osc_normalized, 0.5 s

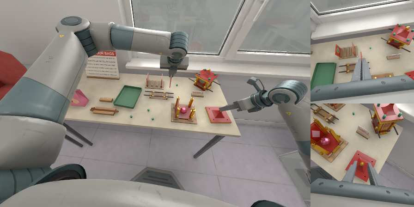R 553 -335 91, 40 23 -89, 49 -87 0, 40. L 675 -3 198, 54 2 -84, 4 -100 0, 3. Base. Camera 131 10 570, 63 10 -77, 15 -99 0

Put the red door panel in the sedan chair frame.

[0.000, 0.000, 0.000, 0.000, 0.000, 0.000, 0.37, -0.498, -0.557, 0.044, 0.000, 0.000, 0.000, 1.00, 0.000, 0.000, 0.000]
